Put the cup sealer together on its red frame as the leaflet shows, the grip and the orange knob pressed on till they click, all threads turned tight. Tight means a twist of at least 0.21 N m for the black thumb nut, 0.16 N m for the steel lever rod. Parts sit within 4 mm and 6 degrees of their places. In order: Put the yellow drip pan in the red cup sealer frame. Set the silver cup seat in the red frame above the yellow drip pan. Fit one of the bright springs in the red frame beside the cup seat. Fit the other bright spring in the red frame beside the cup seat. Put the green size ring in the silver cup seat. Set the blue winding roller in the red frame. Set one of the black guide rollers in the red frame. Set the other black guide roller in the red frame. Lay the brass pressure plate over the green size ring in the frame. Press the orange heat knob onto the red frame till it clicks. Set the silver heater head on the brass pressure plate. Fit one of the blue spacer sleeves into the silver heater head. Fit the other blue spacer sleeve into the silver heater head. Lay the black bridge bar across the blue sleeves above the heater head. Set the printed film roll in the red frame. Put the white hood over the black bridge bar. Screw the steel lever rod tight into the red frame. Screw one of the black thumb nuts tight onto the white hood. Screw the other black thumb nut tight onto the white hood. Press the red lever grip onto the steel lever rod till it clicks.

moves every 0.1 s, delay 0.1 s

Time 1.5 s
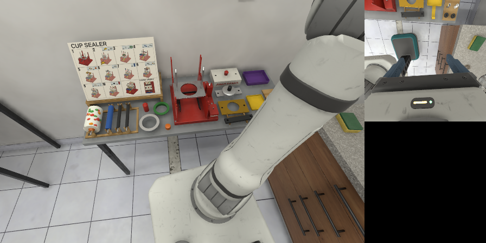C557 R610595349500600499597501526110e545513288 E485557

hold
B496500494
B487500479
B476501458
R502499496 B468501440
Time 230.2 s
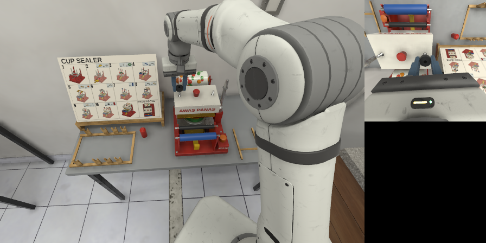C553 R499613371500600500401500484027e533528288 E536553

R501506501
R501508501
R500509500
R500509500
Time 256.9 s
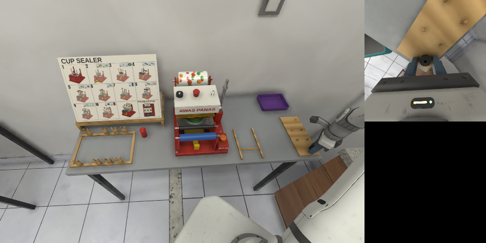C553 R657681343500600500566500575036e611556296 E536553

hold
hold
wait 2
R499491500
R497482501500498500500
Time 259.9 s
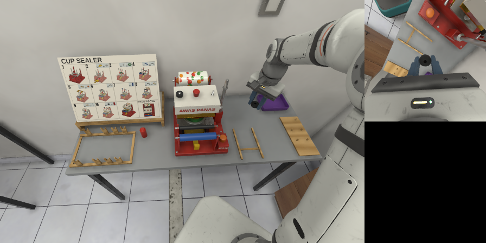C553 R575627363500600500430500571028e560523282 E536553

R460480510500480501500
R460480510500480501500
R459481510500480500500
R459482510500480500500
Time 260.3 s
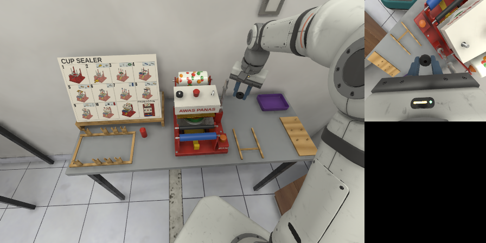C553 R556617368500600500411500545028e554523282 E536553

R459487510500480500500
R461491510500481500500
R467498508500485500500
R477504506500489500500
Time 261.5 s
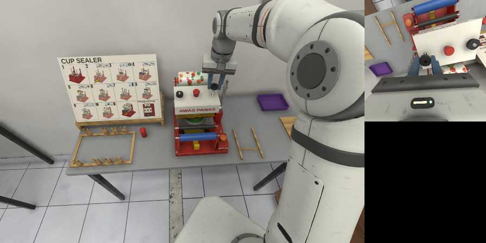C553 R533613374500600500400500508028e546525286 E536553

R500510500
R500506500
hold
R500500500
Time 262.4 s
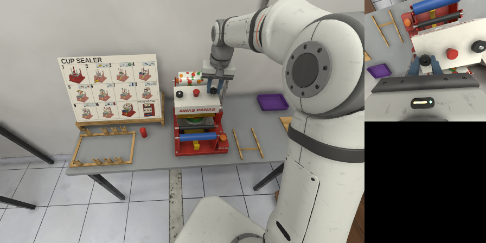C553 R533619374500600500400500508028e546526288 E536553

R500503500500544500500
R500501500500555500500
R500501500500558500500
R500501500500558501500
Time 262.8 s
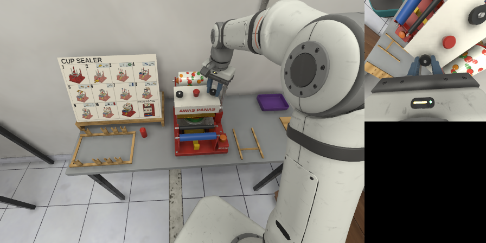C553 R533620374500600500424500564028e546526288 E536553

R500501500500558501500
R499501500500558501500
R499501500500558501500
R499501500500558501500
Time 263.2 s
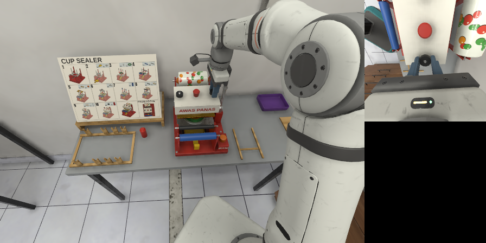C553 R533620374500600500486500599028e546526288 E536553

R499501500500558501500
R499501500500559501500
R499501501500559501500
R499501501500558501500
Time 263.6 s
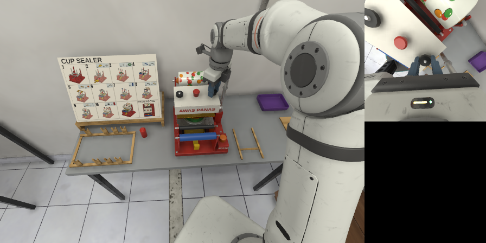C553 R533620374501600500572499569028e546526288 E536553

R500501501500558501500
R500501501500558501500
R500501501500558501500
R500501501501558502500
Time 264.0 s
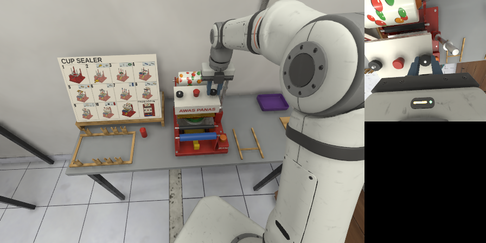C553 R533620374501600499600499494028e546527288 E536553

R500501501501558501500
R500501501501558501500
R500501501501558501500
R500501501501558501500
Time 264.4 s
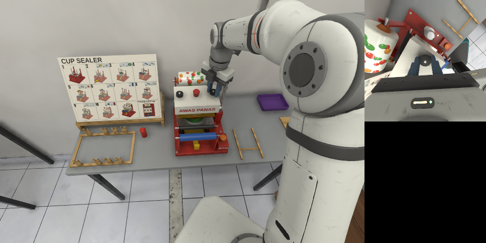C553 R533620374501600499562499422028e546527288 E536553

R500501501501558501500
R500501501501559501500
R500501501501559501500
R500501500501558501500
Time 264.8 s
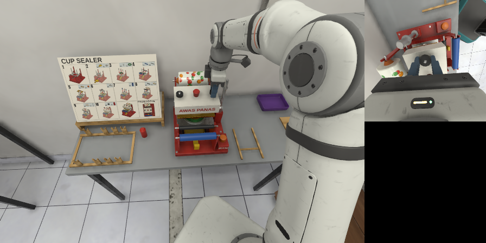C553 R533620374500600499484499401028e546527289 E536553

R500501500501558501500
R500501500500558500500
R500501500500554500500
R500501500500535500500
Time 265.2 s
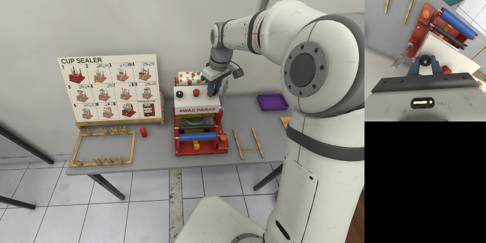C553 R533620374500600500422500437028e546526288 E536553

R500501500500514500500
hold
hold
R500500500500499500510
R500499500500494500508
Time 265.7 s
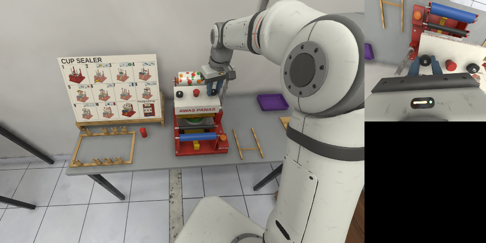C553 R533620374500600500407500465028e546526288 E536553

R499499500500475500500
R499499500500455500500
R500499499500444500500
R500499500500442500500
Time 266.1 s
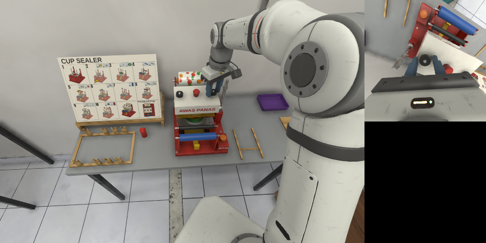C553 R533620374500600500423500436038e546526288 E536553

R500500500500442500500
R500500500500442499500
R500500500501442499500
R500499500500442500500
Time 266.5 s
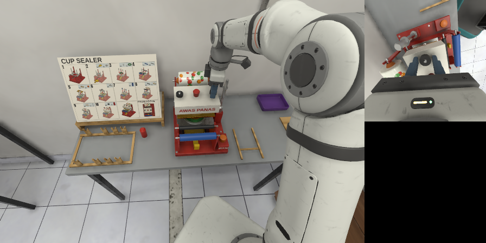C553 R533620374500600500496500400036e546526288 E536553

R500500499500442500500
R500500500500442500500
R500500500500442499500
R500500500500442499500
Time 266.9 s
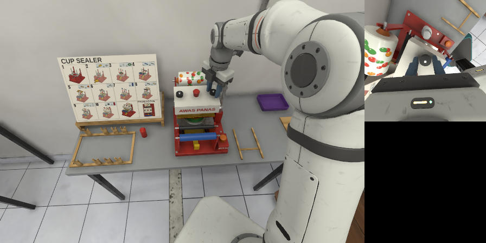C553 R533620374500600500571500430036e546526288 E536553

R500500500500442500500
R500499500500442500500
R500500500500442500500
R500500500500442499500
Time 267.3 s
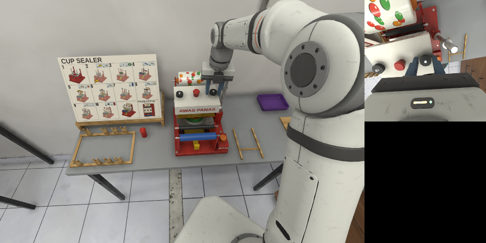C553 R533620374500600500600500505036e546526288 E536553

R500500500501442499500
R500499499501442500500
R500500499500442500500
R500500500500442499500
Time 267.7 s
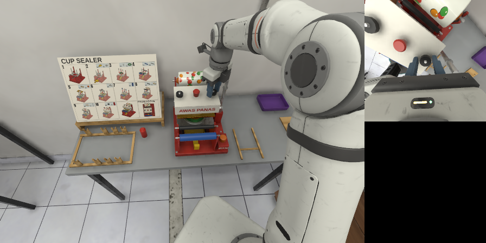C553 R533620374500600500563500578036e546526288 E536553

R500500501500442499500
R500500500500442499500
R500500500500442500500
R500500500500442500500
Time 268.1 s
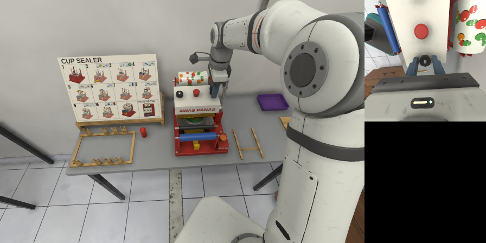C553 R533620374500600500485500599036e546526288 E536553

R500499500501442500500
R500500499501442500500
R500500499500442499500
R500500500500446499485
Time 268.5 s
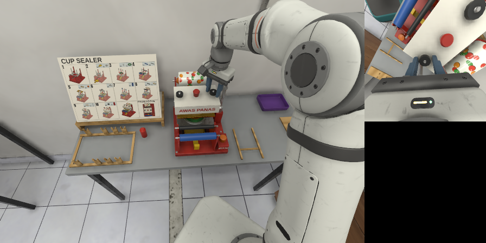C553 R533620374500600500417500555036e546526288 E536553

R500500501500466500500
R500499500500492500500
R500500500500522500500
R499500500500545501500
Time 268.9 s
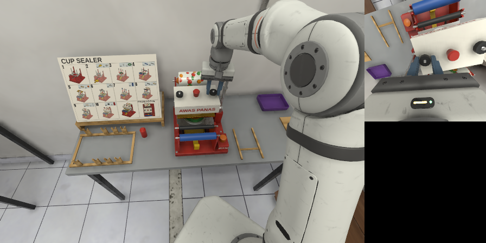C553 R533620374500600500400500510028e546526288 E536553

R499500500500556501500
R499500500500559501500
R499500500500559501500
R499500500500558501500
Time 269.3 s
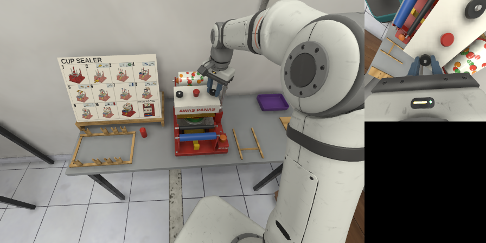C553 R533620374500600500424500565028e546526288 E536553

R499500500500558501500
R499500500500558501500
R499500500500558501500
R499500500500558501500
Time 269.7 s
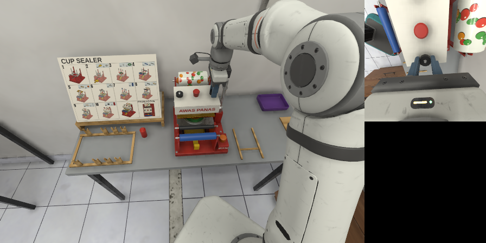C553 R533620374500600500507500600028e546526288 E536553

R499500500500559501500
R499500500500559501500
R499500500500558501500
R499500500500558501500
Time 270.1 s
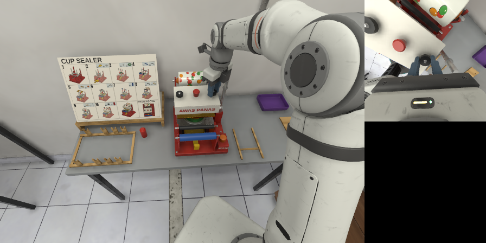C553 R533620374500600500579500562028e546526288 E536553

R499500500500558501500
R499500500500558501500
R499500500500558501500
R499500500500558501500
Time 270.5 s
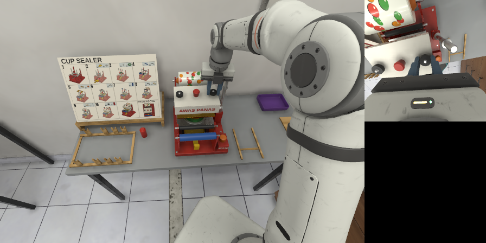C553 R533620374501600500599500484028e546526288 E536553

R500500500500558501500
R500500500500558502500
R500500500500558502500
R500500500500557501500
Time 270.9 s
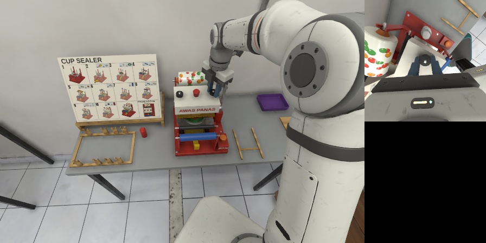C553 R533620374501600500563499422028e546526288 E536553

R500500500500557500500
R500500500500558500500
R500500500500558500500
R500500500500558501500
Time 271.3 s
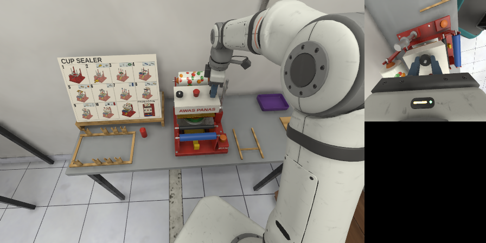C553 R533620374500600500485500401027e546526288 E536553

R500500500500558501500
R500500500500554501500
R500500499500535500500
R500500499500514500500
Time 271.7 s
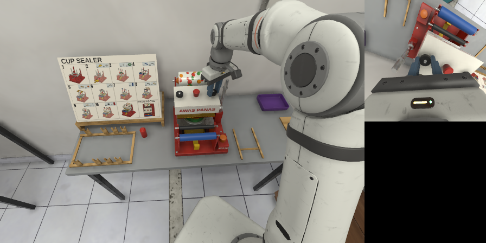C553 R533620374500600500413500451027e546526288 E536553

hold
hold
R500500499500499500510
R500500499500494500509
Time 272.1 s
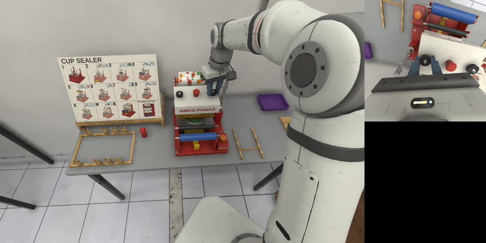C553 R533620374500600500407500463027e546526288 E536553

R500500499500475500500
R500499500500455500500
R500499500500445499500
R500500500500443499500
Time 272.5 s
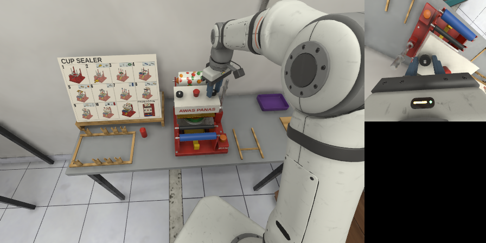C553 R533620374500600500431500427036e546526288 E536553

R499500500500442500500
R500500500500442500500
R500500500500442500500
R500500500500442499500
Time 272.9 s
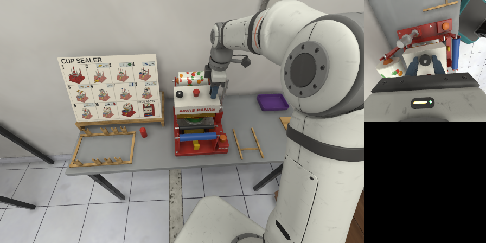C553 R533620374500600500497500400036e546526288 E536553

R500500500500442499500
R500500500500442500500
R500499500500442500500
R500499500500442500500
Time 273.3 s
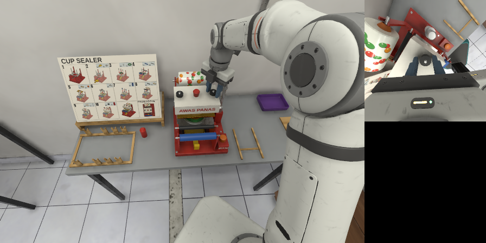C553 R533620374500600500579500438036e546526288 E536553

R500500500500442499500
R500500500500443499500
R500500500500443500500
R500500500500442500500
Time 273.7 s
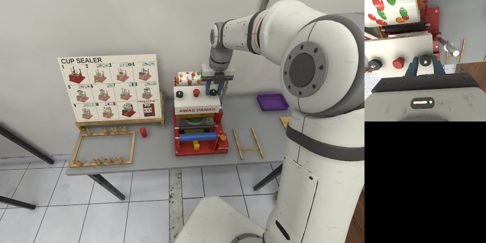C553 R533620374500600500599500516036e546526288 E536553

R500500500500442500500
R500500499501442499500
R500500499501442500500
R500499500500442500500
